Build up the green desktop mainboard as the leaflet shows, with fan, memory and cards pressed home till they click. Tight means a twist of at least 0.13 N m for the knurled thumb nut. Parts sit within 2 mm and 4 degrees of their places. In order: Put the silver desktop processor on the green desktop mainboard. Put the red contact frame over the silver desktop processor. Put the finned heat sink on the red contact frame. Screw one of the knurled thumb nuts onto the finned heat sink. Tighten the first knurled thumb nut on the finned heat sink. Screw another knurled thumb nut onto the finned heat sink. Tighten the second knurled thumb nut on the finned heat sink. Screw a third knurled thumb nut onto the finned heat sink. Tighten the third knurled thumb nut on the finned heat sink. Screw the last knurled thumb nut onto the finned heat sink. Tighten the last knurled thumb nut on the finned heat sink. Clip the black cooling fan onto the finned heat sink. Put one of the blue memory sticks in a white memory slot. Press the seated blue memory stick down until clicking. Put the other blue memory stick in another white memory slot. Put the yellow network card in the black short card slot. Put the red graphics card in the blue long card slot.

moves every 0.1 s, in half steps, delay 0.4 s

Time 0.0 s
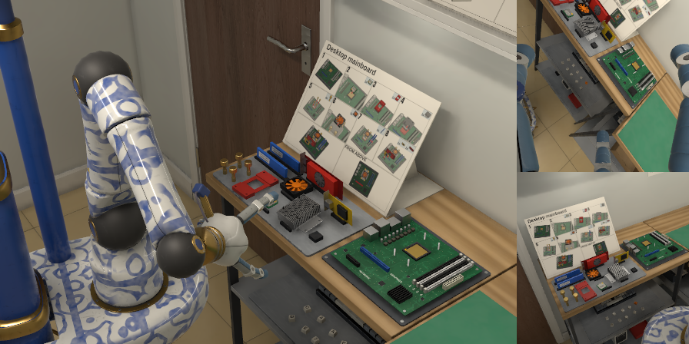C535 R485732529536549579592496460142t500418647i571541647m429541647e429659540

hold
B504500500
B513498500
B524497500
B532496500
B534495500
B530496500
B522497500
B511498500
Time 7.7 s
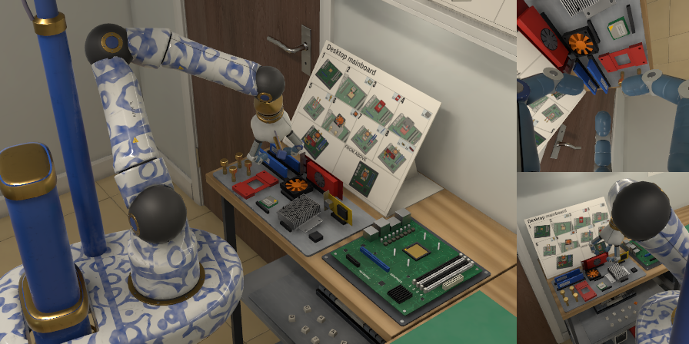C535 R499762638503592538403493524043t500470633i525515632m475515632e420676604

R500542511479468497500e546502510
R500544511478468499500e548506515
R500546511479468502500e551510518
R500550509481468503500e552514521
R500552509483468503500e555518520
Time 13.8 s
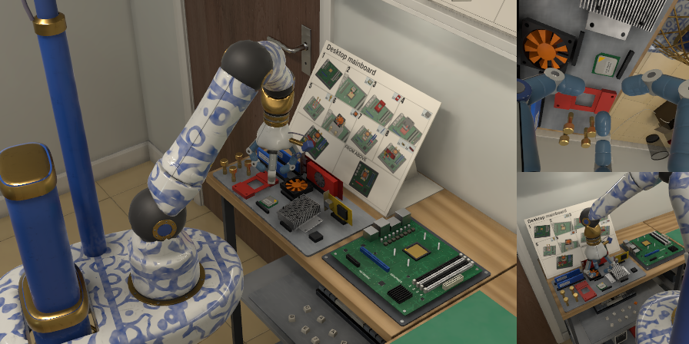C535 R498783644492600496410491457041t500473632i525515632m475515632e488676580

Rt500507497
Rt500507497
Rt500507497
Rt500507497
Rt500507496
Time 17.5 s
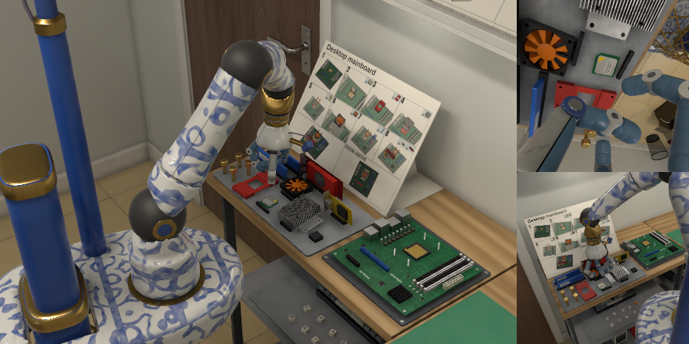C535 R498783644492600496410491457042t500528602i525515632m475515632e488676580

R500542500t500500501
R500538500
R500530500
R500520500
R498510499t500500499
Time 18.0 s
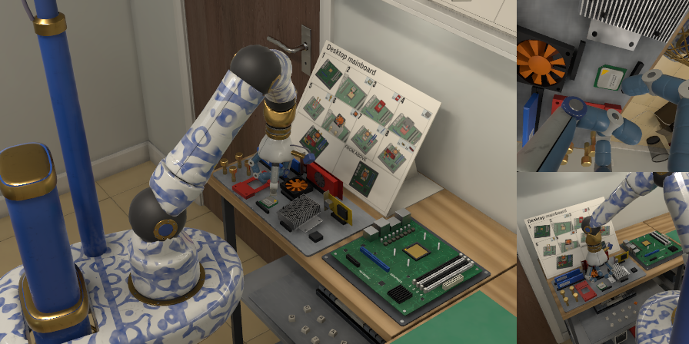C535 R499793645492600496410491457042t500529602i525515632m475515632e492680584

hold
hold
Rt500500501
Rt500500501
R500504500
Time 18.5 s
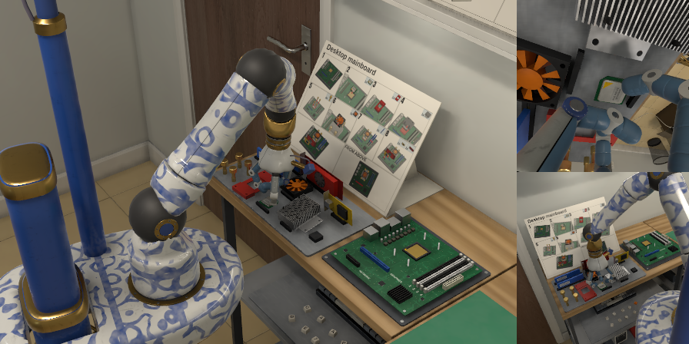C535 R499799645492600496410491457042t500529602i525515632m475515632e494683586

R500508500501500498500
R500508500
R500508500
R501508498
R501506498
R500504500
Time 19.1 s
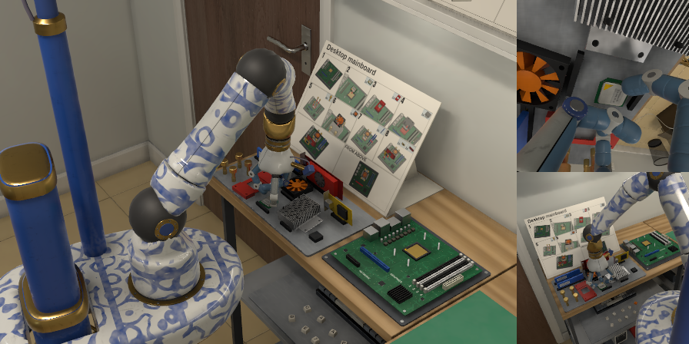C535 R499800645493600496410492457042t500529603i525515632m475515632e494684587

R500504500
hold
R500502500
R500502500
R500502500
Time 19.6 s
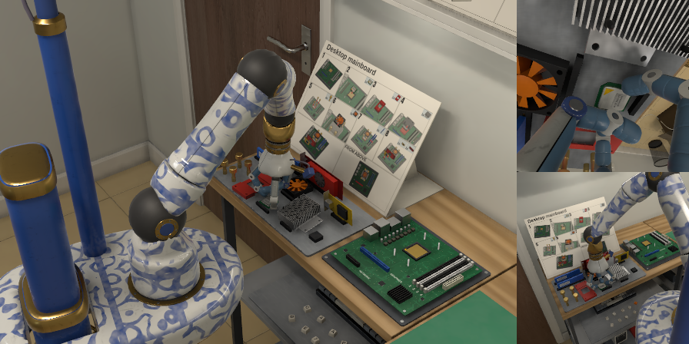C535 R499802645493600497410492457042t500529603i525515632m475515632e495684587

hold
R500502500
hold
R500500500
hold
hold
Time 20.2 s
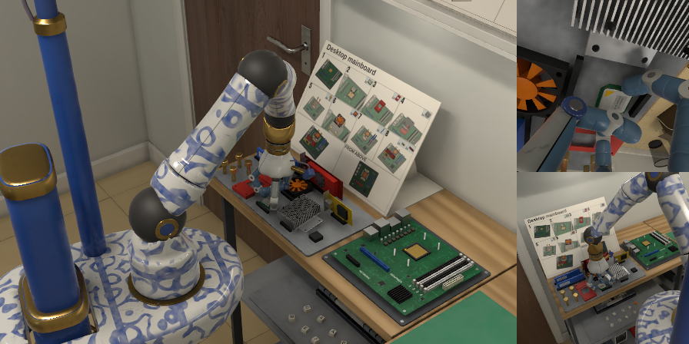C535 R499803645493600497410492457042t500529603i525515632m475515632e495685588

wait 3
Ri496498502m504498502
hold
R500500500i496498502m504498502
Ri496497502m503497502
Ri496497501m503497502
hold
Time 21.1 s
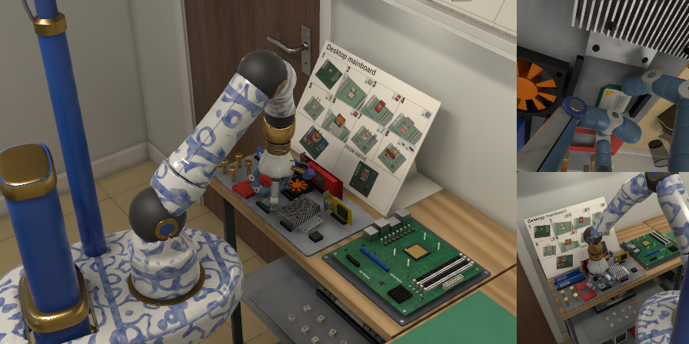C535 R499803645493600497410492457041t500529603i525515632m475515632e495685588

Ri494497499m504497501
Rm505497500
hold
Rm503499500
hold
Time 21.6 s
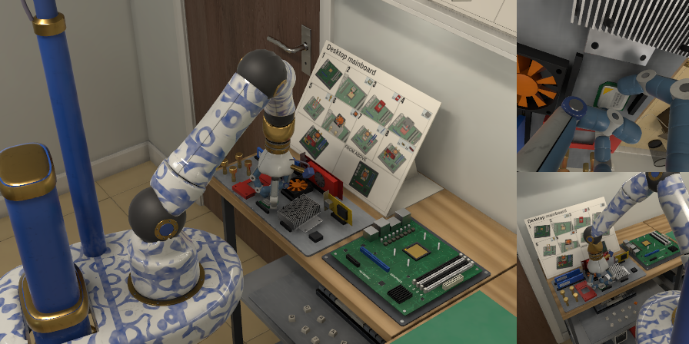C535 R499802645493600497410492457037t500529603i522512635m478512635e495684587

hold
R502504501
R502500501
R502496501
R503492499
R501488498
R500484500i496500499m504498499
R500484500
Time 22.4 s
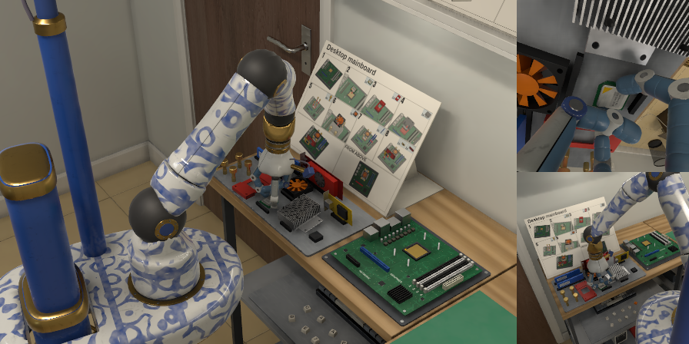C535 R499801645493600497410492457036t500529603i521511636m478511636e495684587

R500484500
hold
hold
hold
R500486500500506500500
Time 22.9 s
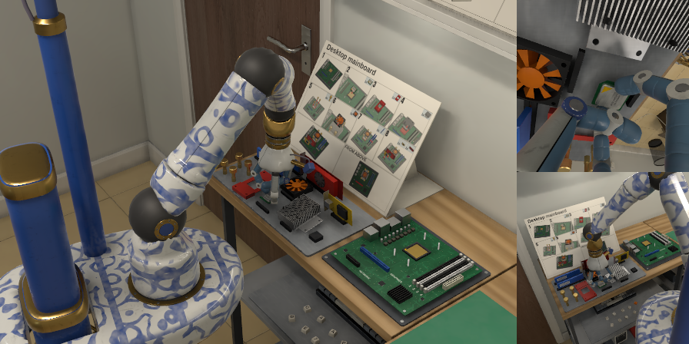C535 R499798645493600497410492457035t500529603i520511636m477510637e493683586

R501472498500512500500
R504462495498522499500
R512458492497530497500
R519458487497534497500
R526464481498536499500
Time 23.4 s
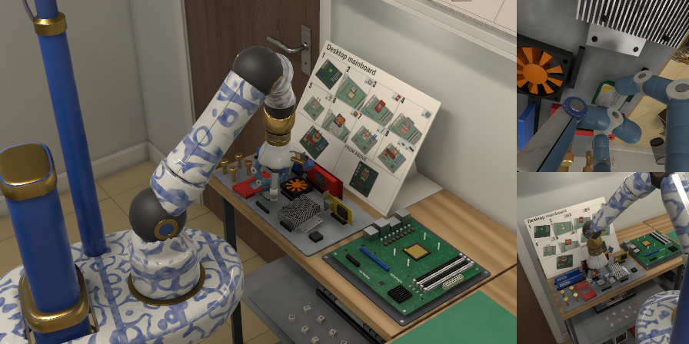C535 R499795645493600497409492460035t500529603i520511636m477510637e493681585

R533472475498538499500
R536478474497538497500
R536484474497538497500
R536488474497536497500
R536490474497536497500
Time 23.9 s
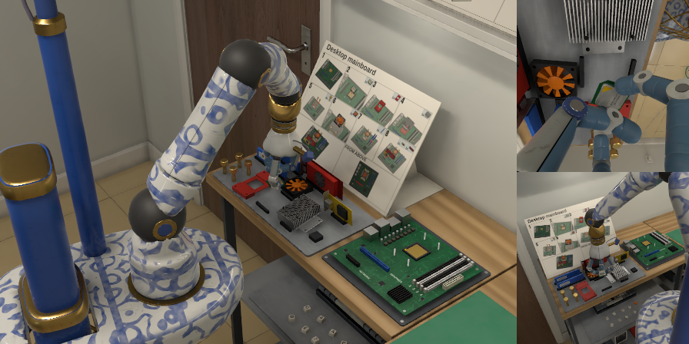C535 R504785641494600497401494488035t500529603i520511636m477510637e487675580

R534492474497538497500
R533494475499538497500
R532494477499538497500
R533496475497536497500
R532496477497536497500
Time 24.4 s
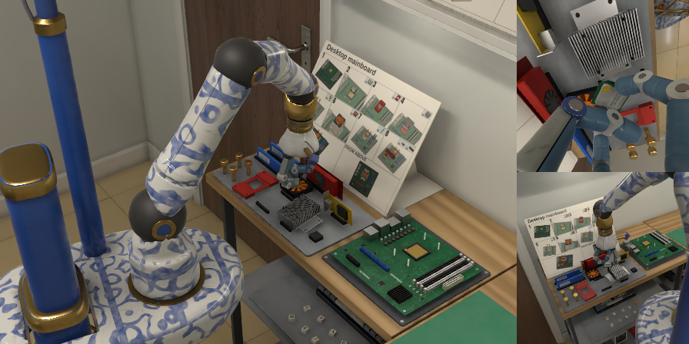C535 R514781634496600497403497524035t500529603i520511636m477510637e485673577

R532496477499538497500
R531498475499538497500
R531498475499538497500
R532498477499536497500
R531498479499536497500
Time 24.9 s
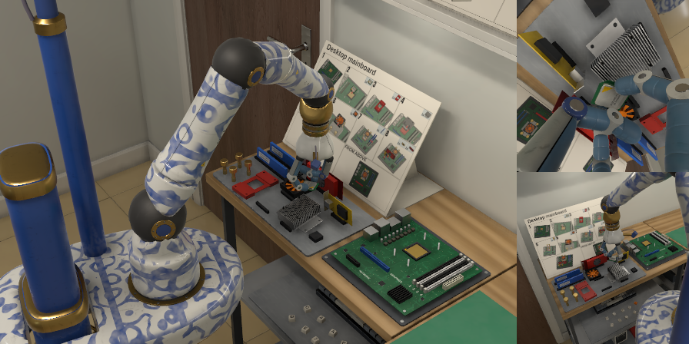C535 R523780627497600497418500557035t500529603i520511636m477510637e484672575

R530498478500538496500
R530498476500538496500
R530498476499538497500
R530500476499538497500
R532500477500536496500
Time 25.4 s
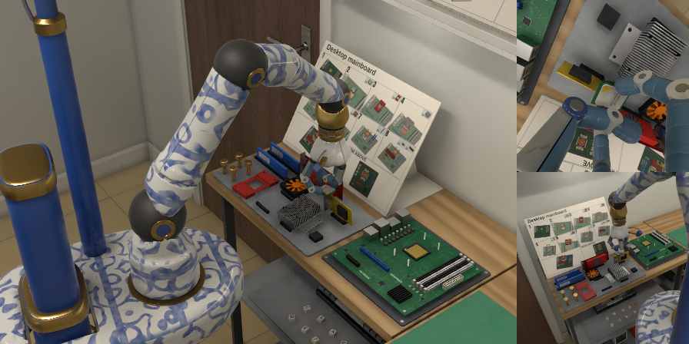C535 R532779621499600497443502582035t500529603i520511636m477510637e485672574

R530500476500536496500
R530500476501538498500
R532500477501538498500
R532500477500536496500
R530502476500536496500
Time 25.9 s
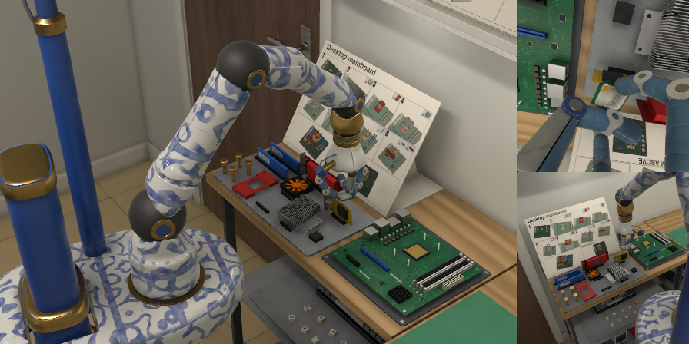C535 R540779614501600497475503597035t500529603i520511636m477510637e486673573

R530502476501538498500
R533502475501538498500
R533502475502538496500
R532502477502538496500
R533502475502536496500
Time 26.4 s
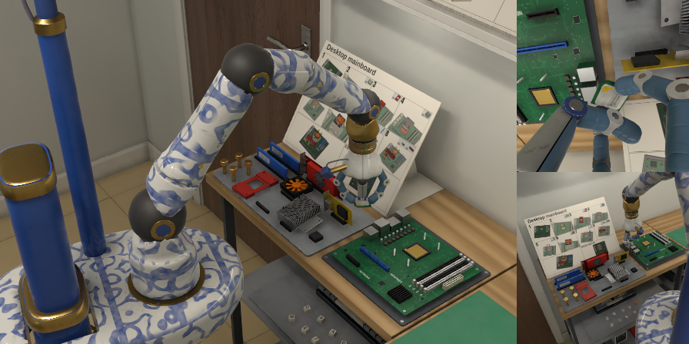C535 R549780608502600497511502599035t500529603i520511636m477510637e488674573

R536504474502536496500
R534506474502538496500
R534508474501538498500
R536508474501536498500
R536512472502536496500
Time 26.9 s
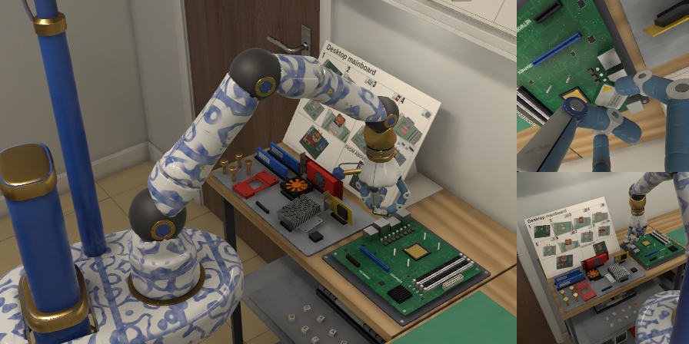C535 R558780601504600498545500589035t500529603i520511636m477510637e492676573

R536516472502538496500
R534524474502538496500
R530534478502536496500
R520538485502532496500
R510538492502528496500
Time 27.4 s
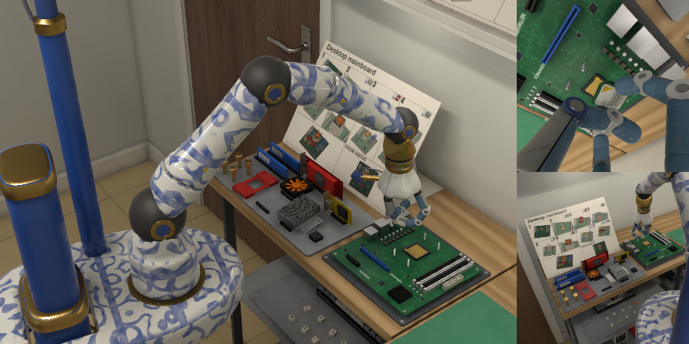C535 R568783594505600498574498567035t500529603i520511636m477510637e497680573

R503532497501518498500
R500524500501506498500
R500512500
hold
R498500499500500500500
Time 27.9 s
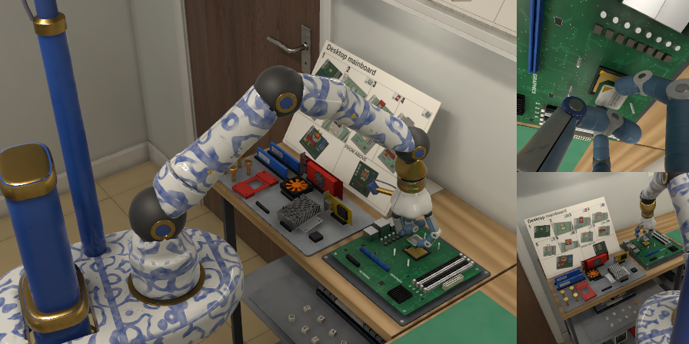C535 R574793590506600498591495542035t500529603i520511636m477510637e502686574

hold
R500500500
R503502497497498503500
R507506494494496504500
R506508496
R501508498
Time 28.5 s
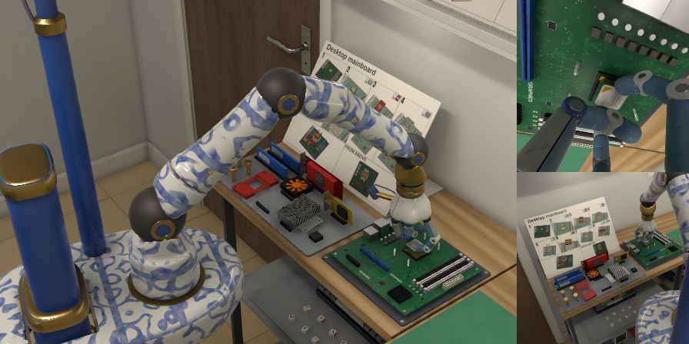C535 R574795589507600498591495541035t500529603i520511636m477510637e503688574

hold
hold
hold
R500500500
R500502500498500499500
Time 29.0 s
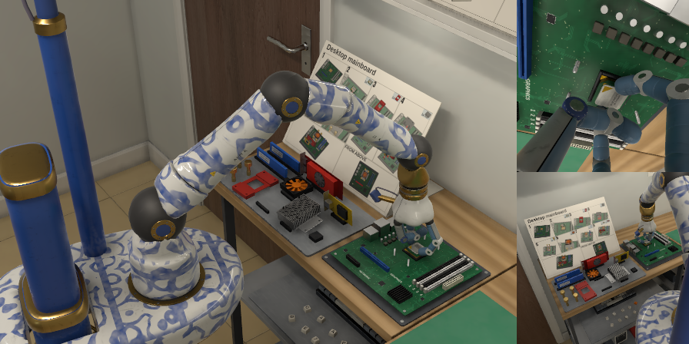C535 R575797589505600495590497543035t500529603i520511636m477510637e505690575

hold
R499502502
R500502500
R500504500
hold
R500502500
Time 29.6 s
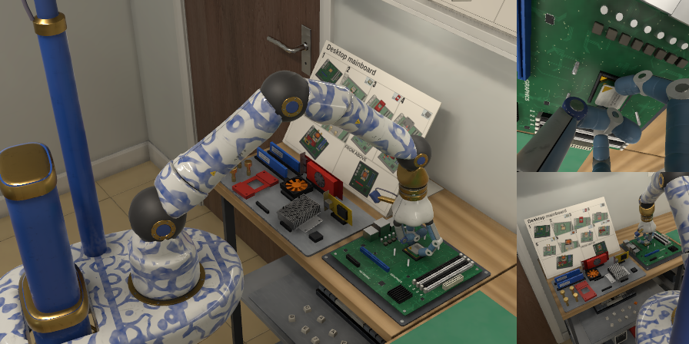C535 R575797589505600495590497543035t500529603i520511636m477510637e505690576

R500502500
R500500500
Rm504499499
Ri496499499
hold
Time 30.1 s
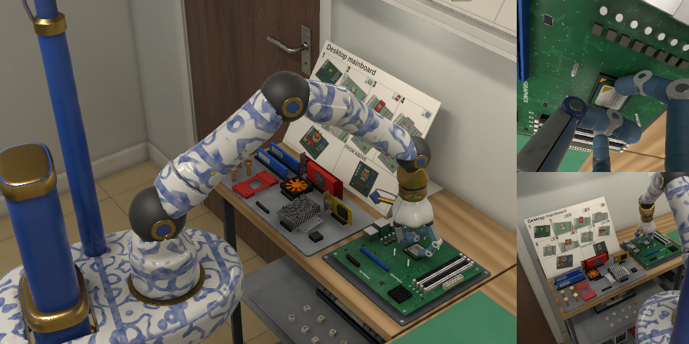C535 R575798589505600495590497543035t500529603i520511636m477510637e505690576

Rm504499499
Ri495499499
Ri496499499m503499499
Ri498500500m501500500
Ri501500500m500501500
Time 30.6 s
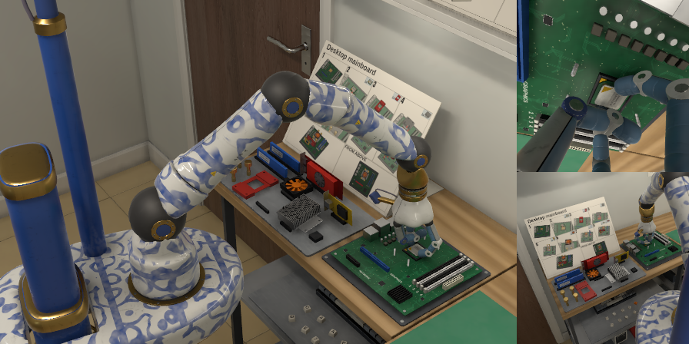C535 R575798589505600495590497543035t500529603i520510636m477510637e505690576

Rt500499501i502501500m499501500
Rt500498501m498501500
Rt500497501i503502500m497502499
Rt500489509i504503499m497502498
Rt500470521i508505498m496504497
Rt500459524i511507501m494506499
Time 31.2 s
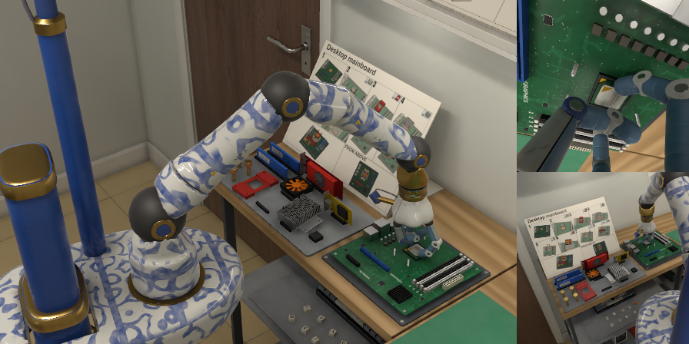C535 R575798589505600495590497543035t500528603i520510636m477510638e505690576

Rt500461517i512508508m491508506
Rt500473509i507504507m494505505
Rt500483505i501501502m499502501
Rt500490503i499500499m503499497
Rt500495500i499500498m504498495
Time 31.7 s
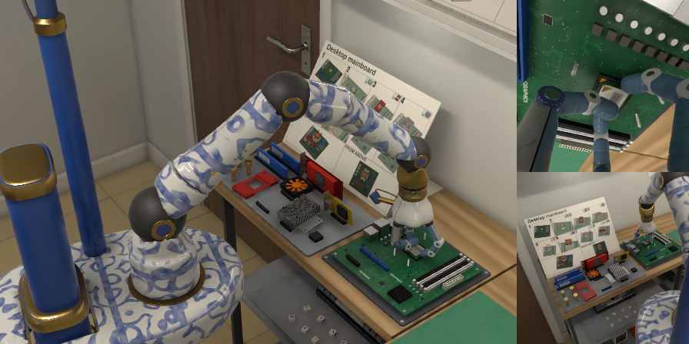C535 R575798589505600495590497543026t500500623i528515635m472514635e505690576

Rm504498495
Ri499500499m503498496
Ri498499498
Ri497498497
Ri497498495
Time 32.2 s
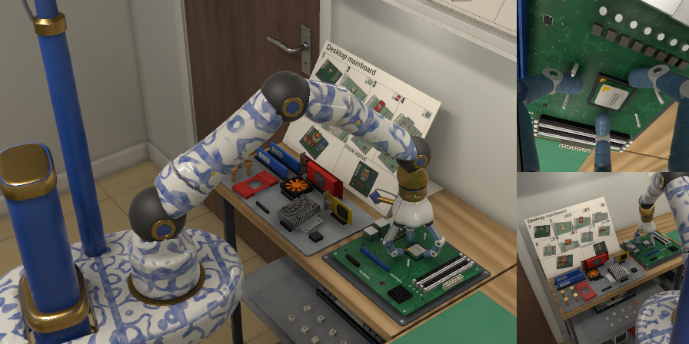C535 R575798589505600495590497543053t500469633i533519639m469518637e505690576

Ri497498496
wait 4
R497474501t500497504i505503506m495503506
R493446506502500496500t500492510i510505512m491506512
R479432517508498488500t500484514i510506511m490506511
R463432529513498482500t500481509i514508507m486508507
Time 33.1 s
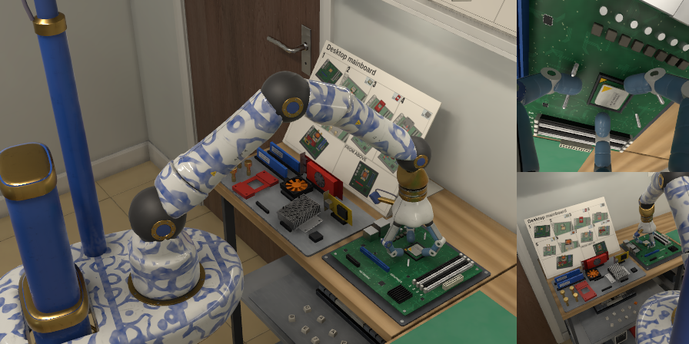C535 R575798589505600495590497543048t500469632i528516633m472516633e505690576

R446442542517498477500t500482504i515509503m485509503
R435454552520496474500t500483500i517510501m483510501
R430468554523496473500t500486500i513507500m487507500
R427478555525496474500
R425484560528496477500i503502500
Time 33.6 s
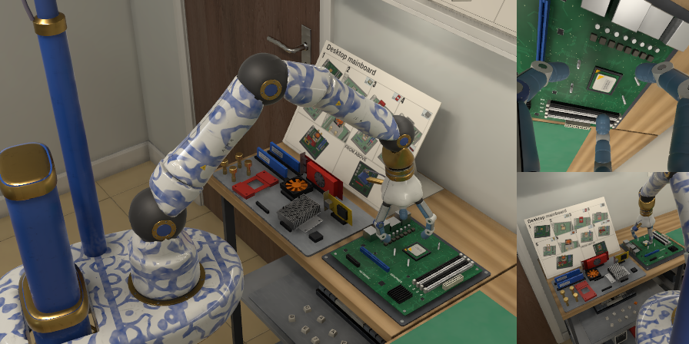C535 R569783594516599502589485543083t500450646i542524646m458525646e495680574

R423488564528494482500m499501500
R423492564524494491500
R422494566518494499500
R421494568512494508500
R422496570507492514500
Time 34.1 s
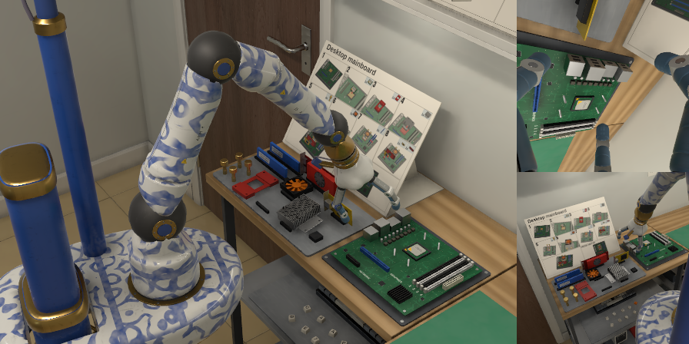C535 R550776611539589525580454539117t500433647i558533646m442533647e474665569

R422496572498492519500
R423496573491494525500
R423496573484496526500
R425498569480496526500
R425498569473496525500
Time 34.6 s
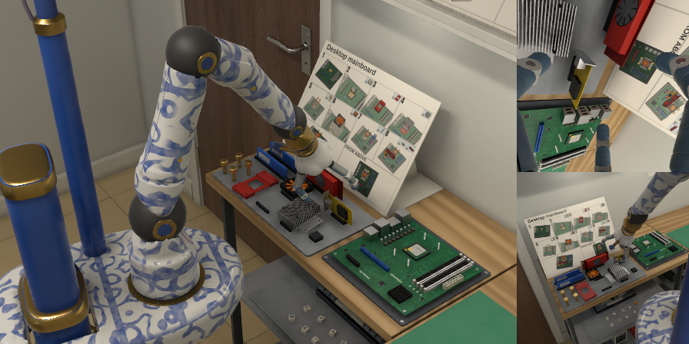C535 R528774629534586537580452537118t500433647i558534646m442534647e465662568

R424498571471496524500
R426500572471498520500
R427502570474498515500
R436510559480498511500
R453524542486498507500
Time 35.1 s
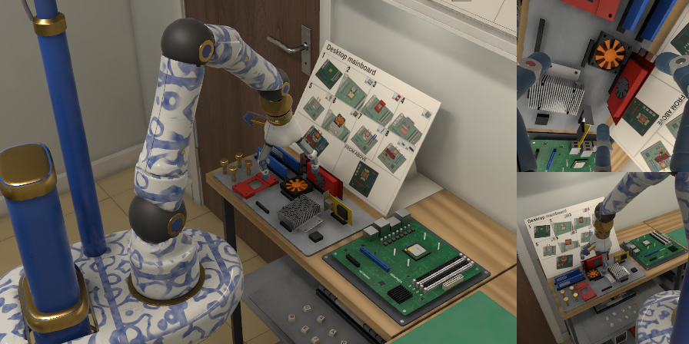C535 R507774648512597520586480547118t500433647i558534646m442534647e461664580

R475540522
R492550507
R500544500
R500532500
R500518500
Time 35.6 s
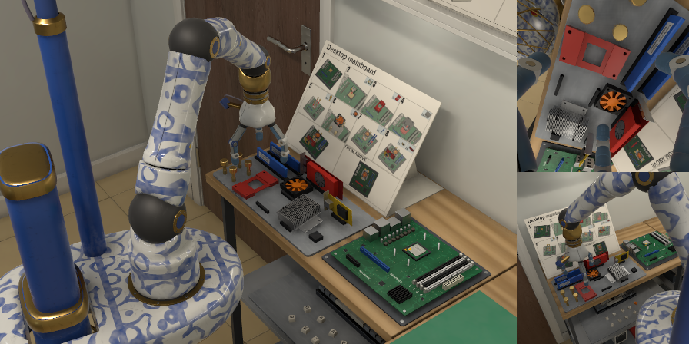C535 R490778663501600500587499550118t500433647i558534646m442534647e463672597

hold
hold
hold
Rt500499500i501500500m499500500
Rt500495501i504502501m496502501
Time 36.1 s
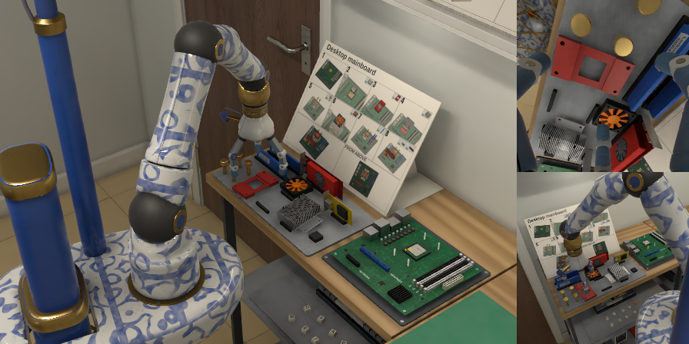C535 R489787663501600501587499550118t500433647i558534646m442534647e464675602

Rt500490501i509505501m491505501
Rt500488500i511506500m489506500
Rt500491499i508505499m492505499
Rt500495499
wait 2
Ri501500500
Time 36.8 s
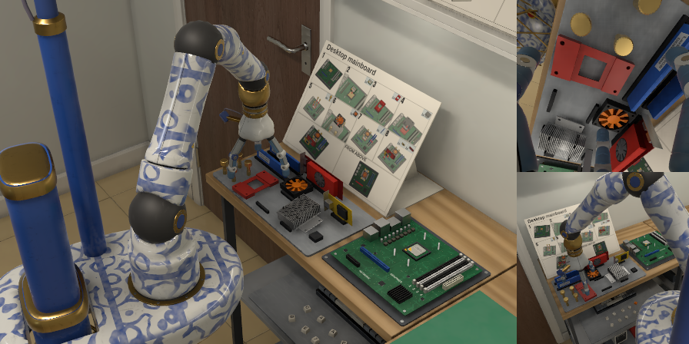C535 R490787663501600501587498550142t500421647i568539647m432539647e464675602

Rt500502500i494497501m505497501
Ri488493503m511494503
Rm511494503
Ri489494502m510494502
Ri491495501m508495501
Ri492495500m506496500
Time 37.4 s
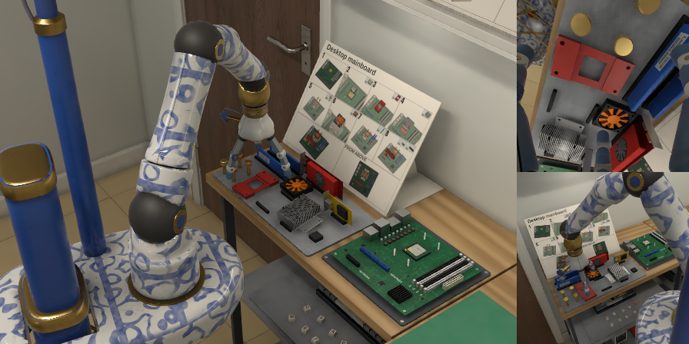C535 R490787663501600501587498550142t500419647i570540647m431540647e464675602

Ri494496499m506496499
Ri494496499m505497499
Ri494497499m506497499
Ri494497499m506497499
Rt500499500i495497498m506497498
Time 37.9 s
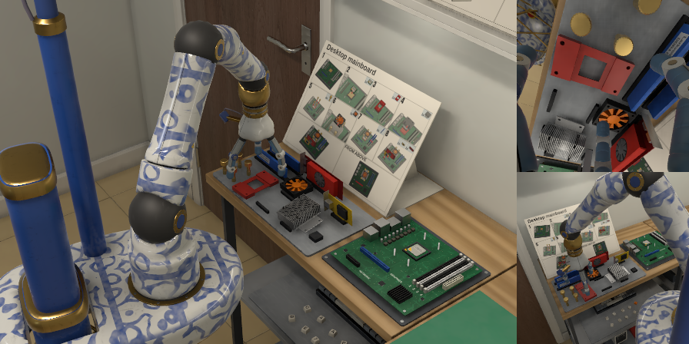C535 R490787663501600501587498550120t500420647i553531649m446532650e464675602

Rm505497498
Rt500499500
Rt500499500
Rt500498500
hold
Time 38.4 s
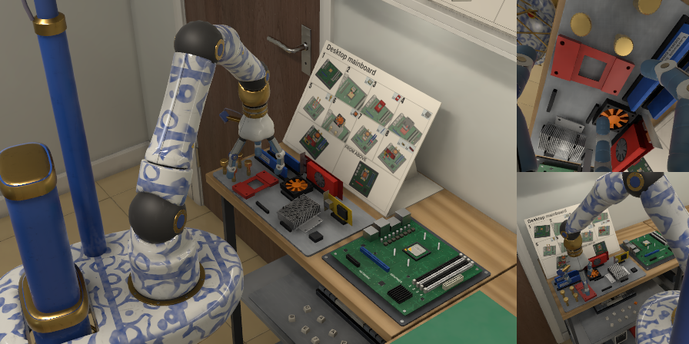C535 R490787663501600501587498550106t500420647i544525647m455526648e464675602

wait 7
R500502500
R498508499
R499510497499500502500
R499510497
R498510499
R498510499
R501510498497500501500
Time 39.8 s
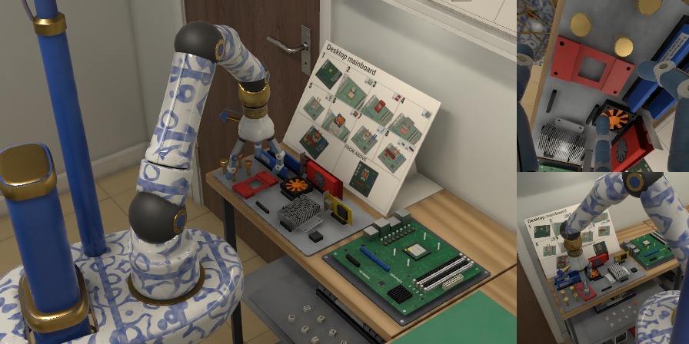C535 R489788663501600501587498550105t500417646i542524646m458525646e465675602

R501512498
R500512500
R498510499
R500510500
R500510500
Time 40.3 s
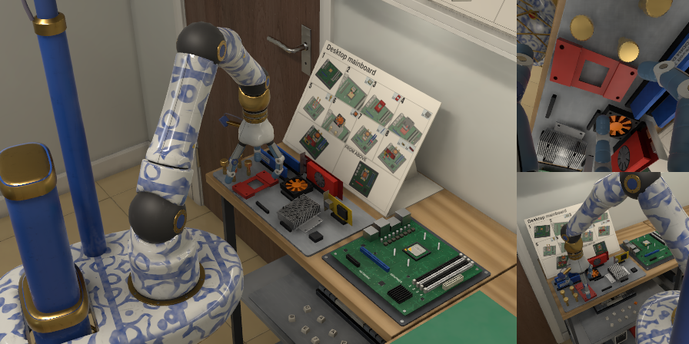C535 R489790663500600500587500550105t500417646i542524646m458525646e466677604

R500510500
R500510500
R500512500
R500512500
R500510500
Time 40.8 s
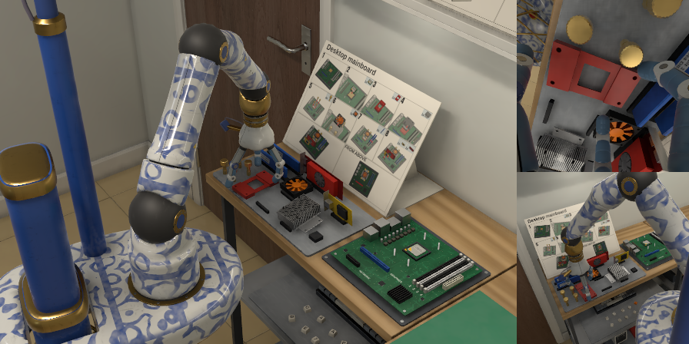C535 R489794663500600499587500550105t500417646i542524646m458525646e466678605

R500510500
R500510500
R501508498
hold
hold
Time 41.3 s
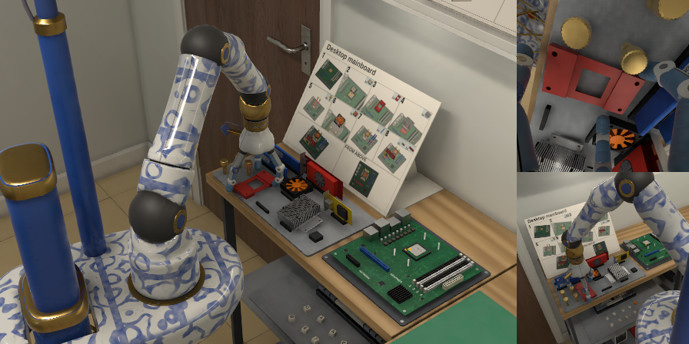C535 R489797663500600499587500550105t500417646i542524646m458525646e467680607

hold
hold
hold
hold
hold
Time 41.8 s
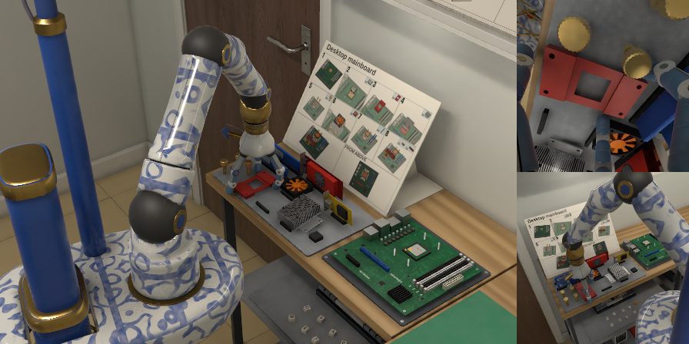C535 R489799663500600500587500550105t500417646i542524646m458525646e467680608

hold
Rt500504500i495497500m505497500
Rt500507500i490494502m510494502
Rt500508500
Rt500510500i490495501m510494501
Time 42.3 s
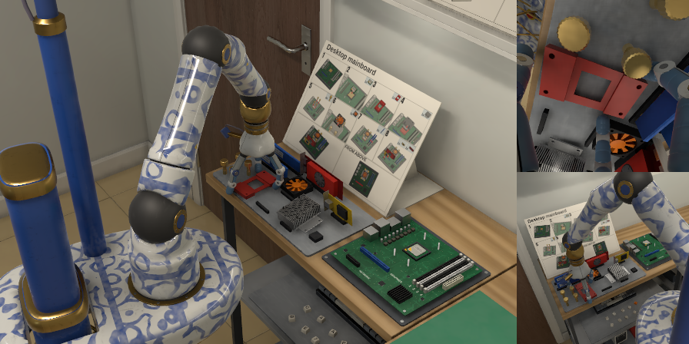C535 R489799663500600500587500550105t500417646i542524646m458525646e467680608

R498502499i488494500m512493499
Ri488494499m512493498
Rt500501500
Rt500499501m511495498
Rt500498501
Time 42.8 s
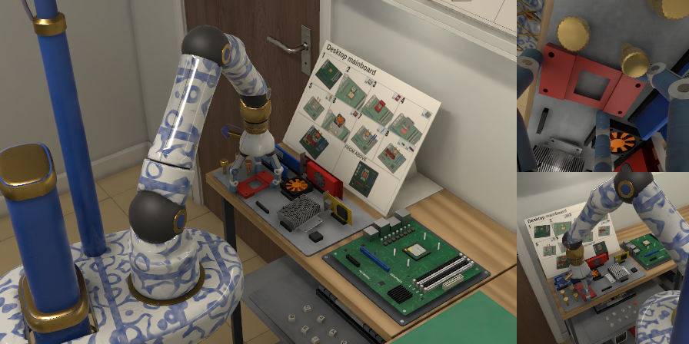C535 R489798663500600500587500550088t500427646i537521649m465520649e467680607

Rt500498501
Rt500498501
hold
hold
Rt500509499i486493498m515494497
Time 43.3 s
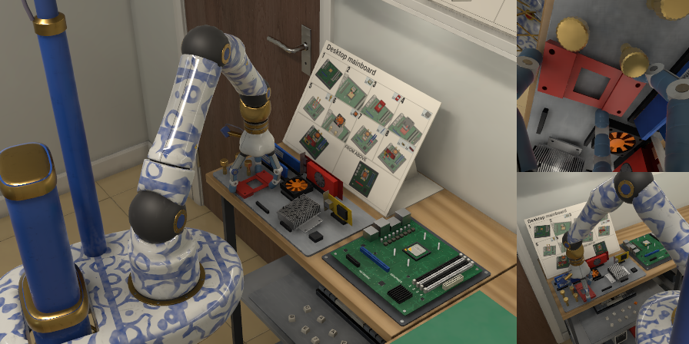C535 R489798663500600500587500550087t500425647i536520649m466518649e467680607

hold
Rt500508499i485492498
Rt500508500
Rt500508501
Rt500508502
